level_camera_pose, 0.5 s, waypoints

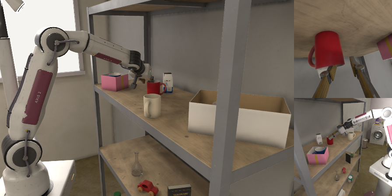R 2 272 1226, 24 52 82, -96 0 28, 39. Camera 1460, 0 29 96, 100 1 0
R501568556524552582404500528039

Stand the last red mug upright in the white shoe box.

R501568556524552582404500528000
